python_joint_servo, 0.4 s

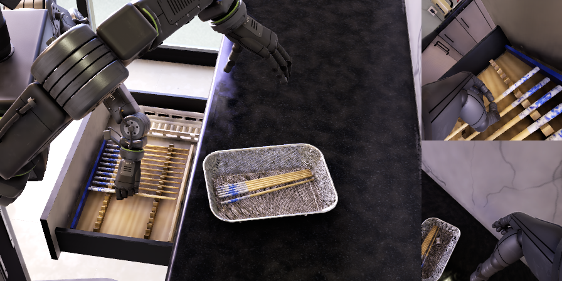R joints 147 16 -121 96 -73 71 -102, 509 -34 659, -1 0 -100, 98 -17 -1, 81, tips 13 -10 103, 18 89 104, 3 90 105, -11 90 102, -24 88 86. L joints 4 54 -61 95 -99 43 94, 213 215 32, -5 6 -100, 22 97 5, 0, tips 14 -32 90, 16 -46 92, 6 -38 53, -9 -35 48, -18 -34 44. Torso joints 788. Base. Camera 371 -892 1362, 5 70 -71, 100 -6 1
right.servo_j([2.570, 0.284, -2.106, 1.669, -1.268, 1.234, -1.773])
right.gripper.move(0.081)
right.move_thumb(0.013, -0.010, 0.103)
right.move_index(0.018, 0.089, 0.104)
right.move_middle(0.003, 0.090, 0.105)
right.move_ring(-0.011, 0.090, 0.102)
right.move_little(-0.024, 0.088, 0.086)
left.servo_j([0.074, 0.937, -1.072, 1.652, -1.735, 0.748, 1.648])
left.gripper.move(0.000)
left.move_thumb(0.014, -0.032, 0.090)
left.move_index(0.016, -0.046, 0.092)
left.move_middle(0.006, -0.038, 0.053)
left.move_ring(-0.009, -0.035, 0.048)
left.move_little(-0.018, -0.034, 0.044)
torso.move(0.788)
base.move(0.000, 0.000, 0.000)

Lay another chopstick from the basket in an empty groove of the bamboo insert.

left.servo_j([0.081, 0.889, -1.081, 1.577, -1.729, 0.752, 1.610])
left.move_thumb(0.015, -0.036, 0.088)
left.move_index(0.016, -0.042, 0.089)
left.move_middle(0.006, -0.037, 0.054)
left.move_ring(-0.008, -0.035, 0.048)
